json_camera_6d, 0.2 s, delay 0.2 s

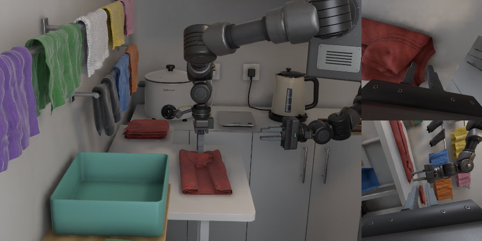R 297 48 1752, -99 3 -15, 2 -95 -30, 20. L 69 99 1766, -2 96 28, -3 -28 96, 29. Base. Camera 645, 1 -95 -30
{"right": {"position": [0.297, 0.048, 1.752], "rotation": [0.152, 0.296, -0.943, 0.016, -0.955, -0.297], "gripper": 0.020}, "left": {"position": [0.069, 0.099, 1.766], "rotation": [-0.999, -0.006, -0.035, -0.032, -0.280, 0.960], "gripper": 0.029}, "base": [0.000, 0.000, 0.000]}

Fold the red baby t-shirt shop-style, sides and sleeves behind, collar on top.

{"right": {"position": [0.296, 0.048, 1.751], "rotation": [0.152, 0.296, -0.943, 0.016, -0.955, -0.297], "gripper": 0.020}, "left": {"position": [0.069, 0.103, 1.768], "rotation": [-0.999, -0.006, -0.035, -0.032, -0.280, 0.959], "gripper": 0.029}, "base": [0.000, 0.000, 0.000]}
